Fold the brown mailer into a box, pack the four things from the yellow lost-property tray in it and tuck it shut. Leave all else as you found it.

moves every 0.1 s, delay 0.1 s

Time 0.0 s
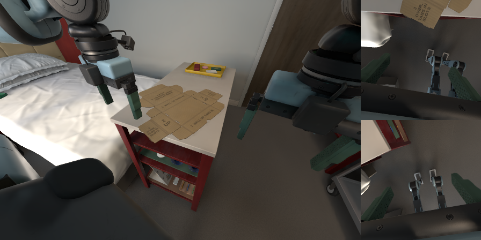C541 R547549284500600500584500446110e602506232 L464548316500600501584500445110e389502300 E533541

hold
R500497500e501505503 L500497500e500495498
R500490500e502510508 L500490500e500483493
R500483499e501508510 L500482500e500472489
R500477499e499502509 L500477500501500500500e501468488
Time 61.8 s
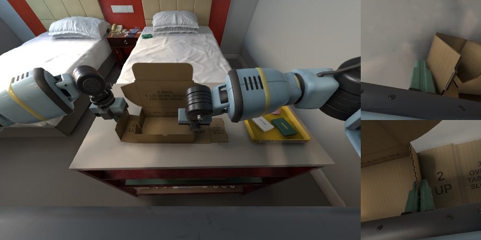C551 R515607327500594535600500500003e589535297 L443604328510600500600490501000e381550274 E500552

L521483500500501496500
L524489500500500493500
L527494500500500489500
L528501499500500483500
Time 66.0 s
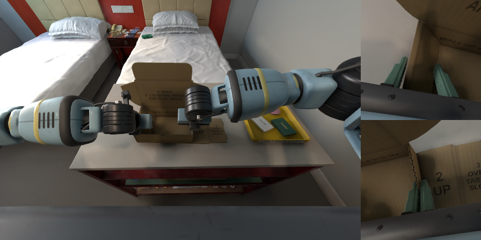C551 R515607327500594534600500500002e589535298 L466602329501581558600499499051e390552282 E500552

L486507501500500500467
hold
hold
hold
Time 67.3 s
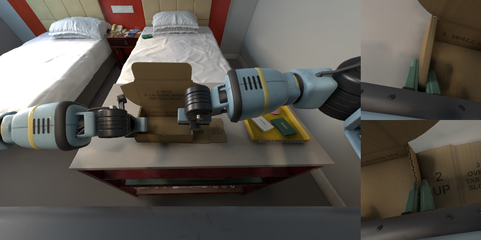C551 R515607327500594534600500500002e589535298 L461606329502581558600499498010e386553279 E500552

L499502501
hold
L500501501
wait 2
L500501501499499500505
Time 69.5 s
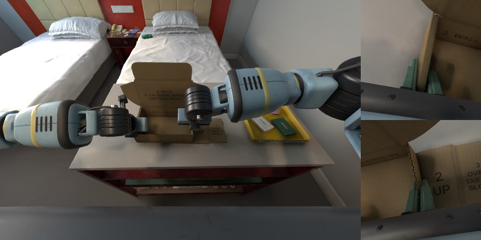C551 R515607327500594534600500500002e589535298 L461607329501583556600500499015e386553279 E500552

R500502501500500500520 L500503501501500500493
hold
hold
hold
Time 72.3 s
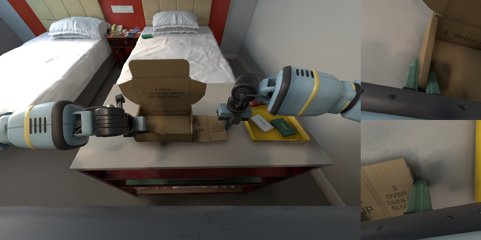C551 R552613327500600500600500498000e615540285 L461606329504582557600496499009e384553277 E500552

hold
R498492500
R497484500
R493475500
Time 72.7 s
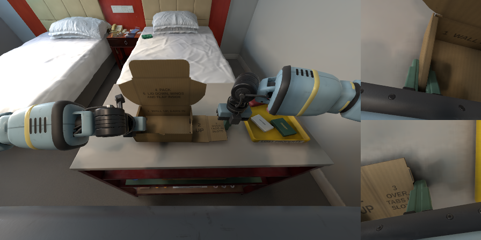C551 R552612327500600500600500498000e615540285 L461606329504582557600496499009e384553277 E500552

R489470500e495483503
R483469500
R479473500
R477480500
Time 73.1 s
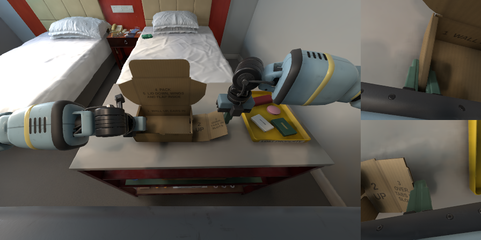C551 R548599327500600500600500498000e613533286 L461606329503582557600496499009e384553277 E500552

R478489500
R480498501
R482506500500500501500
R484509500500500506500
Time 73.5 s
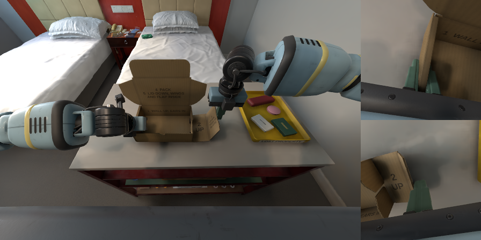C551 R539594327500600500600500498000e607531290 L461606329503582557600497499009e385553277 E500552

R486510501501500511500
R494520500501500512500
R500530500500500509500
R503534500500500502500
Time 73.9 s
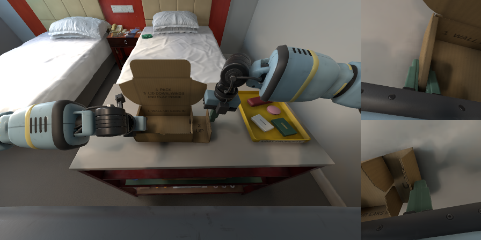C551 R534600327488599501599512498000e608536289 L461606329503582557600497499009e385553277 E500552

R503530500500500495500e493508504
R500516500 L501501500500500499500
R498502500500500498500 L501504500500500501500
R497494500 L501505500500500501500
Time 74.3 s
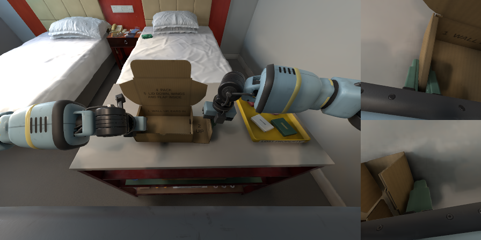C551 R535611327489599500599511498000e607541290 L461606329503582557600497499009e385553278 E500552

R495489500 L501505500500500501500
R491484500 L500504500
R487481500
R482481500500500502500 L501503500501500500500
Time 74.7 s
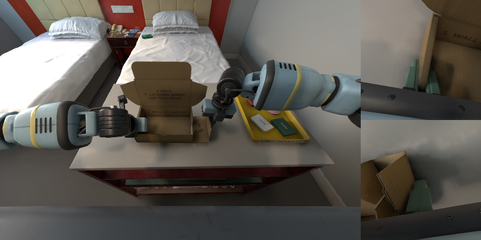C551 R534607327490600500600510498000e606539291 L461607329501582557600500499009e386553278 E500552

R478484500500500504500
R474489500500499507500
R471495500500499512500
R471502500500500518500
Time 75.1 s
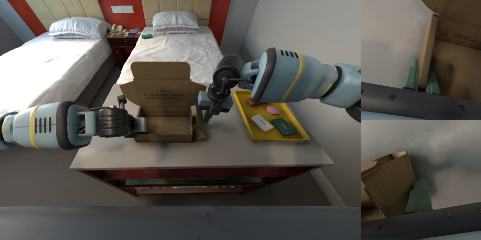C551 R527599328486599501599514497000e603536292 L460607329501582557600500499009e386553278 E500552

R477508500500500522500
R498513500500500527500
R519515499500499530500e547534466
R527511498500500529500
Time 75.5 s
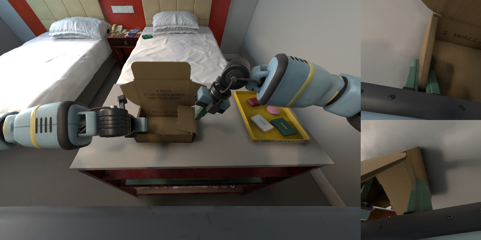C551 R520596328454589501589546498000e612544288 L461607329501582557600500499009e386553279 E500552

R522504498500500525500
R512499500501500515500
R504498501
R500499500500500501500
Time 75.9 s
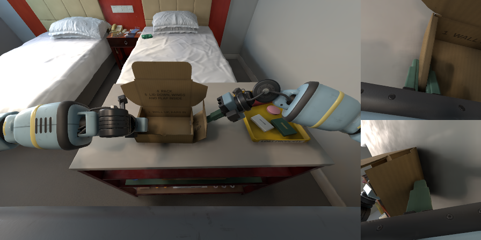C551 R529598327426568502568574499000e626555274 L461607329501582557600499498009e386553278 E500552

hold
hold
R500500500500500500540
R500500500500500500540
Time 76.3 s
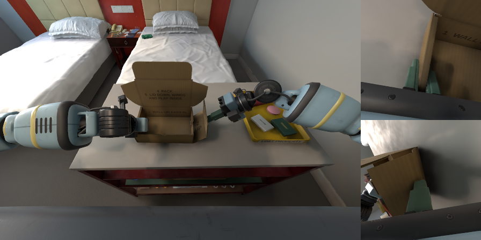C551 R529598327426567502567574499000e626555273 L462607329502582557600499498009e386553278 E500552

R500500501500500500540
R500500501500500500531
hold
hold
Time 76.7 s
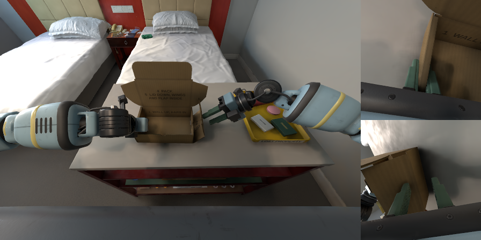C551 R529598328426567502567574499048e626555274 L462607329501582557600499499009e386553278 E500552

R498501500
R488503500
R478504501
R476499501500500497500
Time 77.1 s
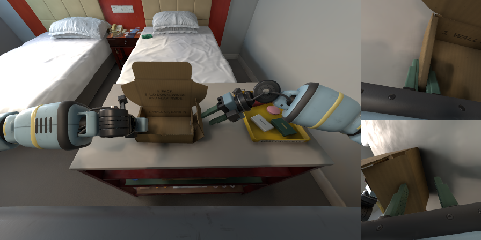C551 R527598328426567502567574499050e625556275 L462607329501582557600499499009e386553279 E500552

R479493501499500493500
R480492501499500486500
R479494501500500479500e470468528
R479499501504501471500
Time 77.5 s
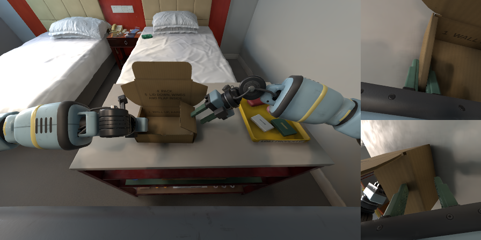C551 R519597328431572501572569498050e617552282 L462607329501582557600499499009e386553279 E500552

R481503501510502466500
R487508501516504466500
R494511501521506469500
R499513501523506476500
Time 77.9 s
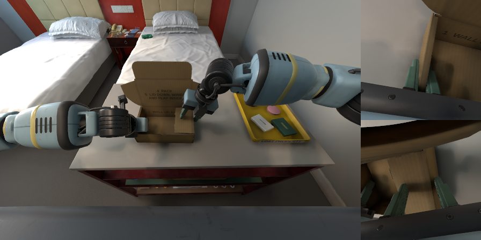C551 R510597328474595515597526502050e597535295 L462607329501582557600499499009e386553279 E500552

R500515500524505484500
R501516500522503492500
R502514500519501497500
R502510500511500500500
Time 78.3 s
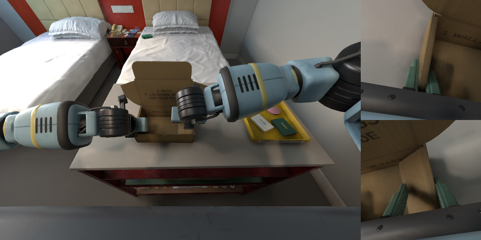C551 R510602328501587549600500498050e583530298 L462607329501582557600499499009e386553279 E500552

R501504499503500500500
hold
hold
R509506500499500500460
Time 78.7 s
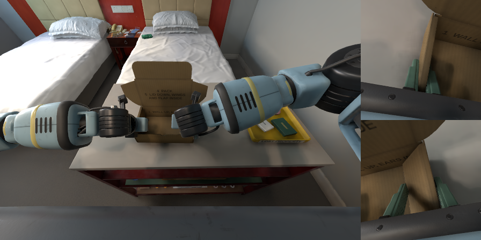C551 R510604328501582558600500498050e582531299 L462607329501582557600499499009e386553279 E500552

R517510500500500500460
R514508500500500500467
hold
hold
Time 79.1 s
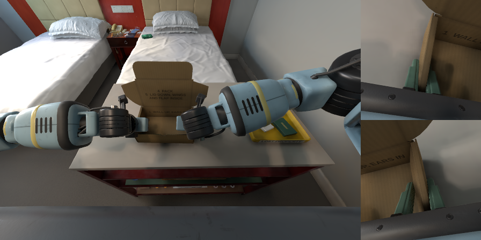C551 R514606328500581558600501499021e586532298 L462607329502582557600499498009e386553279 E500552

hold
hold
R500503500499501498496
hold
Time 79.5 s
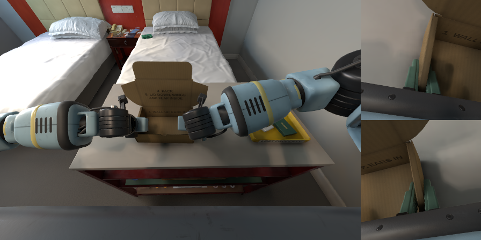C551 R515606328500581558600501498013e587532298 L462607329502582557600499498009e386553279 E500552

hold
R500501500499500499490
R500500500
R500499500499501499495
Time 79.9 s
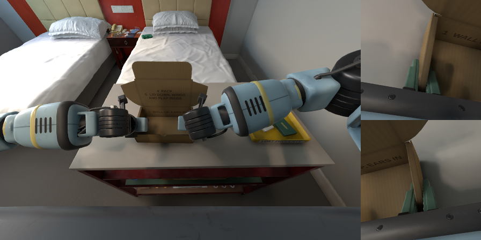C551 R515606328500581558600501499009e587532298 L462607329502582557600499498009e386553278 E500552

hold
hold
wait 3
R499504501
R500507501
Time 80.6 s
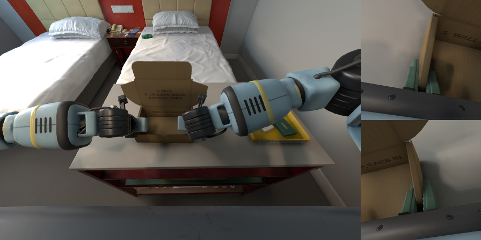C551 R515606328501581558600500499009e586532298 L462607329502582557600499498009e386553278 E500552

R500508500
R500511500
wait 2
R500508500
R500506500
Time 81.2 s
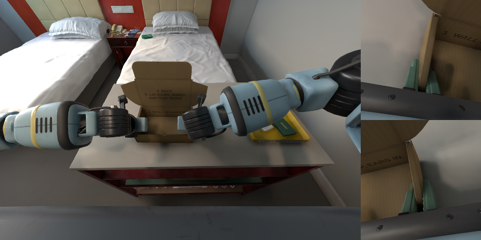C551 R515606328501581558600500499009e586533298 L461607329501582557600499498009e386553279 E500552

R500505500
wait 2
R500505500499501500510
R500505500499501500505
hold
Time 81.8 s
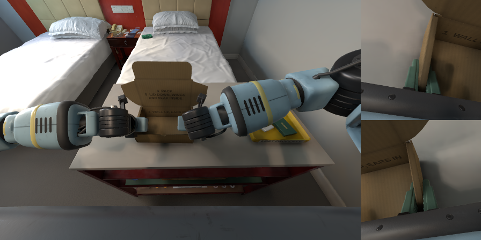C551 R515607328501582558600500499017e586532298 L462607329502582557600499498009e386553279 E500552

hold
hold
hold
R500505500
R500513500
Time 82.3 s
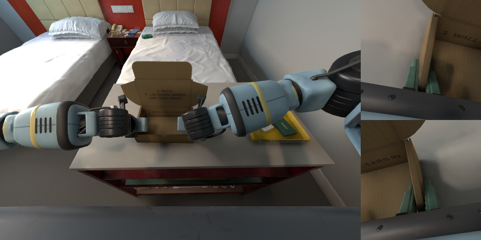C551 R515607328501582558600500498014e586533298 L462607329502582557600499498009e386553278 E500552

R500517500
R501522500
R501523501
R502522501
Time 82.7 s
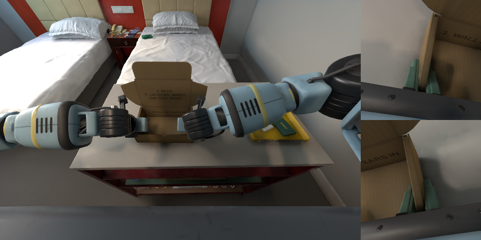C551 R514610328500583556600501498014e586535299 L461607329501582557600499499009e386554279 E500552

R502516502e493505502
R502506502e495501501
R502501503e496500501
hold
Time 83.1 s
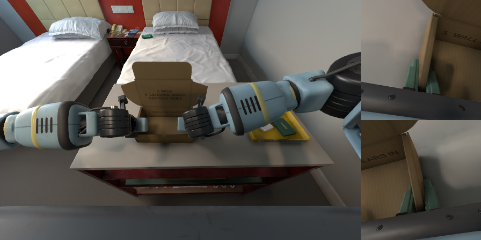C551 R514610328500584554600501498014e586534298 L462607329501582557600499499009e386554279 E500552

R501503502
hold
hold
R501504501502500499540 L499503501501500500517
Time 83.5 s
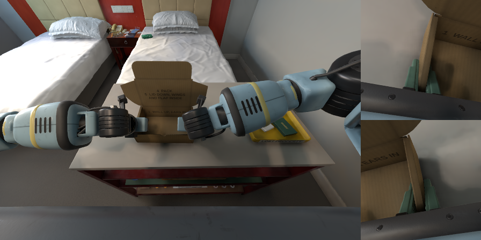C551 R515608328501583556600500498014e586533298 L462607329501582557600499499009e386553279 E500552

R501503501502500499540 L499502501
R500502501501500500540 L499501501
R500500501499500500539 L499498501498499501500
R501491501489501500500e509505498 L499490502488499501500
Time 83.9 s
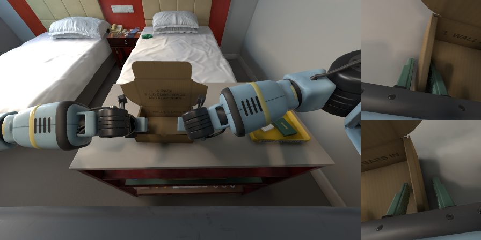C551 R515608328501583556600500498051e586533298 L461606328501582557600499499026e386553278 E500552

R501481501477501500500e513512497 L499481502476500501500e508484510
R501472500474500501500e510513498 L500473501473501500500e511483511
R500461499480499501500e504501499 L501468500477500500500e511481511
R506455498488501501500 L498464500482500500500e510479509
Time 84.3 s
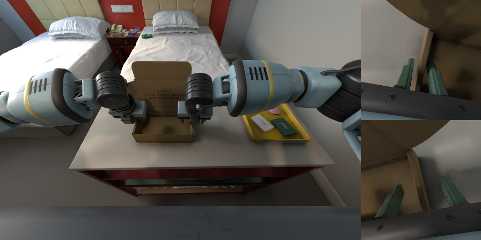C551 R515599328501596528600500497068e590537297 L461597329501596528600500498026e389548282 E500552

R520462495493504501500 L489466497485500500500
R534474494495507502500 L478471494489500500500
R543490492497509502500 L465480491493500500500
R548499492499508501500 L457486488495500500500
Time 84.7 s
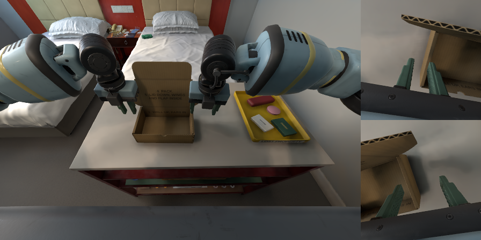C551 R526584326500598518600502490068e597531294 L454584327500600508600500498026e390540283 E500552

R549504493500503501500 L454487487496500500500
R550505495500497500500 L454487488497500500500
R551507497500490499500 L454487488497499500500e475494472
R549507497500487499500e537504468 L462490489497500500500e481492476
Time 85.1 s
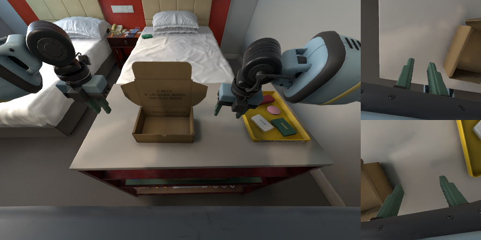C551 R548586323499598518599503490068e616533284 L434577322501600503600499498026e378538272 E500552

R550506497500486499500 L479495494e492497489
R550506499500486499500
R550509498499487499500
R549506499500487499500
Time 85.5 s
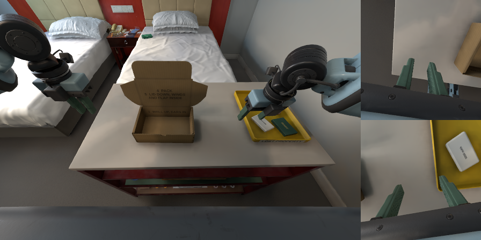C551 R570588322497598517599502511068e632536268 L426575320501600501600499498026e372536265 E500552

R549506498500486499500
R549507497500486499500e519501465
R550507498501486499500 L500500500
R542505499501489499500
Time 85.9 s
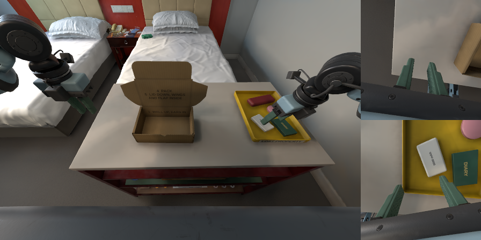C551 R589591322494598516596501529068e642538253 L426575320501600501600499498026e373537265 E500552

R522503499500494499500
hold
R500500500
hold
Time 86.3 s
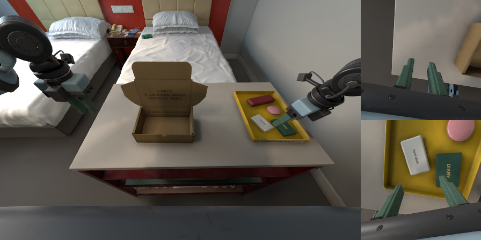C551 R600593322493598516592500539068e645539247 L426576320501600501600499498026e373537265 E500552

hold
hold
L500499500
hold
hold
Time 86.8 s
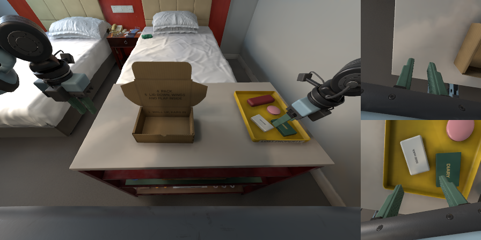C551 R600593322494598516592500539068e645539247 L426576320501600501600499498026e373537265 E500552

hold
R495506509500499500500
R491511518
R490513521500498500500
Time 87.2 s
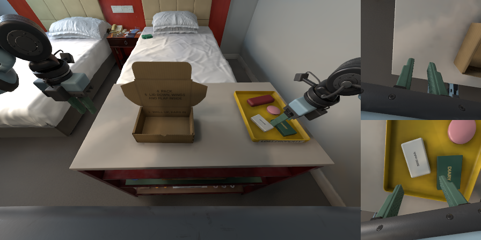C551 R599594324493598516592500539068e644539249 L426575320501600501600499498026e373537266 E500552

R491512520
R492515517500499500500
R493519514500499500500
R496522508
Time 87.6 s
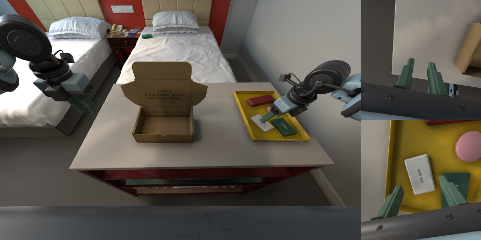C551 R595601332493598516591500541068e640541257 L426575320501600501600500498026e373537265 E500552

R499523503
R500519501 L501500500
R500513500
R500507500e500499500
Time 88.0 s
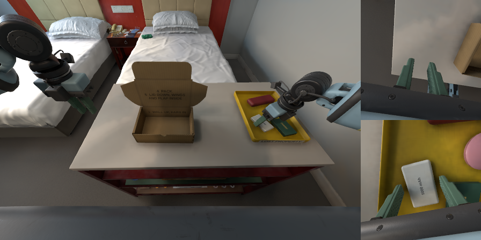C551 R594610334493599516591500542068e638544260 L427575320501600501600499498026e373537265 E500552

hold
hold
hold
R500500500500500500494
hold
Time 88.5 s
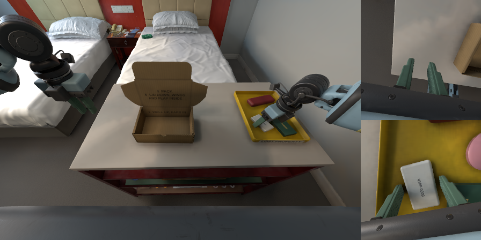C551 R594611334493598516591500542068e638544260 L427576320501600501600499498026e373537266 E500552

R500500500500500500494
hold
R500500500500500500494
hold
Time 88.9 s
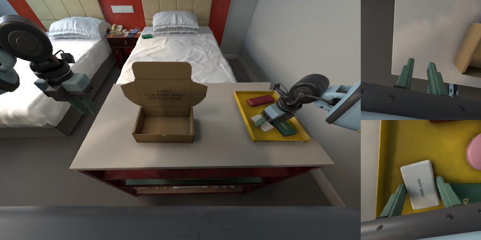C551 R594611334493598516591500542057e638544260 L427576320501600501600499498026e373537265 E500552

R500500500500500500494
hold
R500500500500500500494
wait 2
R499476499500504500500
R495455498500508500500
R479456494500510500500
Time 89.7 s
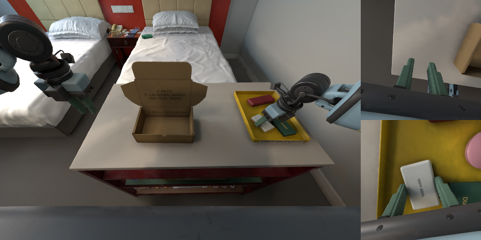C551 R594607333493598516592500539052e638543259 L426576320501600500600499498026e373537265 E500552

R462470490500511500500
R452482489500510500500e487491520
R448489488500510500500e483490524
R448492487500510500500
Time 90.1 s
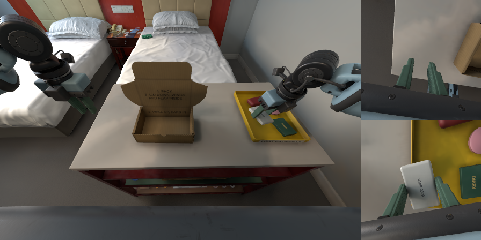C551 R580593330496598517597500525052e635538264 L427575320501600501600500498026e373537265 E500552

R447492486500510501500
R446493486499509501500
R447492488499509500500
R445493490500509500500e462491532
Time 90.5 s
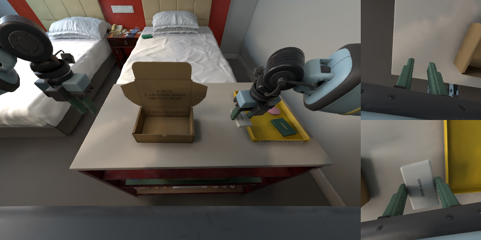C551 R557589324498598517599500510052e625536276 L427576320500600501600500498026e373537266 E500552

R446495493500509500500
R445496496
R445497500
R445499503
